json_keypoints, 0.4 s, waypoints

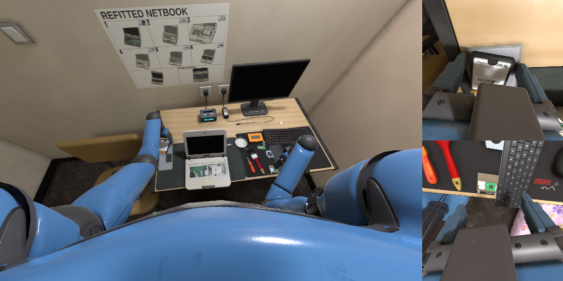R 348 -428 866, 0 0 -100, 34 -94 0, 94. L 598 269 773, -6 1 -100, -20 -98 0, 88. Base. Head -5 60. Camera 97 -5 1614, 49 -4 -87, -8 -100 0
{"right": {"points": [348.1, -427.9, 985.5, 329.0, -374.0, 865.6, 367.5, -481.3, 865.4]}, "left": {"points": [604.8, 267.6, 892.9, 586.6, 216.3, 773.0, 608.6, 322.4, 773.2]}, "base": [0.0, 0.0, 0.000], "head": [-0.081, 1.051]}

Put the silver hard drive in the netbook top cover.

{"right": {"points": [348.0, -427.9, 985.5, 328.9, -374.0, 865.6, 367.5, -481.3, 865.4]}, "left": {"points": [604.6, 267.7, 892.5, 590.2, 234.9, 772.7, 604.5, 303.9, 772.8]}, "base": [0.1, 0.0, 0.000]}
